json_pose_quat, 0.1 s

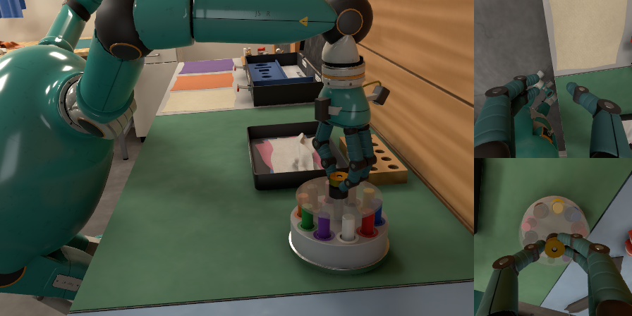R 300 -701 125, 1 0 -100, -10 -99 0, 19, tips 0 -19 145, 12 15 146, -12 21 146. L 427 245 232, 1 0 -100, 71 -71 0, 42, tips 0 30 146, 12 -29 147, -12 -29 146. Base. Camera -165 -1115 433, 51 76 -40, 81 -58 -7
{"right": {"position": [0.300, -0.701, 0.125], "rotation": [0.001, -0.999, 0.051, -0.003], "gripper": 0.019, "thumb": [0.000, -0.019, 0.145], "index": [0.012, 0.015, 0.146], "middle": [-0.012, 0.021, 0.146]}, "left": {"position": [0.427, 0.245, 0.232], "rotation": [0.000, -0.924, -0.383, -0.004], "gripper": 0.042, "thumb": [0.000, 0.030, 0.146], "index": [0.012, -0.029, 0.147], "middle": [-0.012, -0.029, 0.146]}, "base": [0.000, 0.000, 0.000]}

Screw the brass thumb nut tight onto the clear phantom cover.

{"right": {"position": [0.299, -0.702, 0.124], "rotation": [0.002, -0.999, 0.054, -0.001], "gripper": 0.004, "thumb": [0.000, 0.008, 0.131], "index": [0.012, -0.002, 0.139], "middle": [-0.012, -0.004, 0.135]}, "left": {"position": [0.426, 0.245, 0.232]}}
